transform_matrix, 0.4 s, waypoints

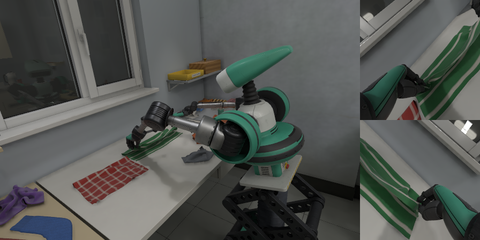R 745 -243 837, 27 8 -96, 92 28 28, 0, tips 15 51 120, 23 58 126, 4 51 124, -13 49 121, -28 51 109. L 749 126 839, 27 -9 -96, -88 37 -29, 0, tips 15 -46 125, 24 -53 127, 2 -47 125, -13 -47 122, -28 -49 110. Base. Camera -257 883 1442, 60 -72 -35, -78 -61 -9
right matrix: -0.291 0.918 0.271 0.745 0.957 0.278 0.083 -0.243 0.000 0.283 -0.959 0.837; gripper: 0.000; thumb: 0.015 0.051 0.120; index: 0.023 0.058 0.126; middle: 0.004 0.051 0.124; ring: -0.013 0.049 0.121; little: -0.028 0.051 0.109
left matrix: -0.380 -0.884 0.273 0.749 -0.925 0.370 -0.091 0.126 -0.020 -0.287 -0.958 0.839; gripper: 0.000; thumb: 0.015 -0.046 0.125; index: 0.024 -0.053 0.127; middle: 0.002 -0.047 0.125; ring: -0.013 -0.047 0.122; little: -0.028 -0.049 0.110
base: 0.000 0.000 0.000

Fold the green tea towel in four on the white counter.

right matrix: -0.290 0.918 0.270 0.747 0.957 0.278 0.083 -0.243 0.001 0.282 -0.959 0.835; thumb: 0.018 0.068 0.111; index: 0.020 0.039 0.118; middle: 0.004 0.046 0.122
left matrix: -0.381 -0.884 0.270 0.750 -0.925 0.370 -0.091 0.126 -0.019 -0.285 -0.958 0.837; thumb: 0.019 -0.076 0.110; index: 0.019 -0.032 0.117; middle: 0.005 -0.039 0.121
